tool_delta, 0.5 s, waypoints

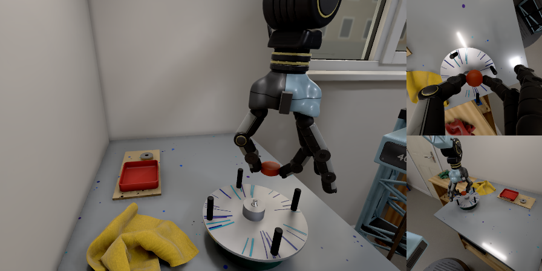R 138 208 363, -1 100 0, 96 1 -28, 31, tips 0 -28 176, 30 95 177, 0 26 178, -30 98 175. Camera 361, 1 38 92, 100 -3 0

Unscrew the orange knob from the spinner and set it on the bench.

R599550543499501509485t500514495i500500500m500478492r500500500
